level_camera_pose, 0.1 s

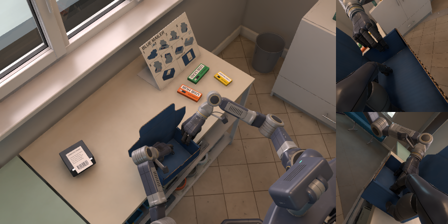R 110 1405 791, -18 97 -18, -69 -26 -68, 13, tips 16 37 122, 23 64 125, 6 64 124, -10 41 61, -22 40 55. L -10 1442 709, 0 100 3, -65 2 -76, 96, tips 15 8 123, 24 -103 125, 6 -103 125, -10 -40 66, -22 -39 59. Base. Camera 1458, 0 83 56, 100 -1 0
R527851448482597482431474432013t500500500i500500500m500500500r500500500l500500500 L497860427500600503435502424096t500500500i500500500m500500500r500500500l500500500 B500500500

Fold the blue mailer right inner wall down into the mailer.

R527851447482597483430475433009t500501500i500499499m501500499 L497864426499600499434499424081t502497500m500509502
